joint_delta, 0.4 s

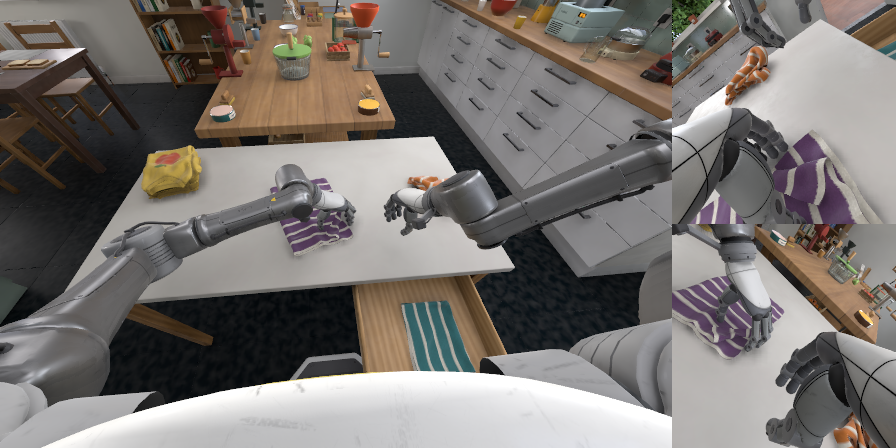R joints 92 75 -130 140 8 -45 105, 488 -210 915, -1 1 -100, 93 35 0, 39, tips 14 23 134, 25 78 135, 6 79 135, -11 79 131. L joints 49 30 -62 104 59 -57 -2, 575 -45 817, 0 -2 -100, -23 97 -2, 78, tips 11 -3 134, 25 -98 135, 6 -98 135, -11 -98 131. Torso joints 723. Base. Camera 129 -7 1414, 60 -5 -80, -9 -100 0

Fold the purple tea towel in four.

R500501500501500499500499t500499500i500500500m500499500r500500500 L503505507511505496505495t501496500i500500500m500500500r500500500 B500500500
